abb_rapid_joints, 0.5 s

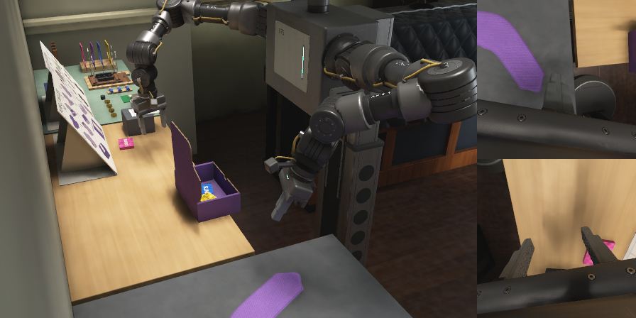R joints 97 46 -121 99 -67 3 38, 488 -382 872, -7 -3 -100, 97 23 -7, 73. L joints -22 103 3 138 -46 -15 119, 376 413 961, 37 -17 -91, -30 -95 6, 0. Torso joints 758. Base. Camera 832 1291 1650, -33 -81 -48, -92 38 -1
T_ROB_R: MoveAbsJ [96.6,46.3,-120.9,99.0,-67.2,2.9,38.0], vmax, fine, tool0;
T_ROB_R: g_MoveTo 73.3;
T_ROB_L: MoveAbsJ [-22.4,103.1,3.4,138.4,-45.5,-15.4,119.2], vmax, fine, tool0;
T_ROB_L: g_MoveTo 0.0;
Set_torso [758.1];
Set_base [0.0,0.0,0.0];

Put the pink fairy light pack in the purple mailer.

T_ROB_R: MoveAbsJ [94.1,43.0,-122.2,70.5,-63.8,12.7,28.2], vmax, fine, tool0;
T_ROB_L: MoveAbsJ [-23.1,103.2,3.7,138.3,-45.2,-15.6,119.0], vmax, fine, tool0;
Set_torso [759.8];
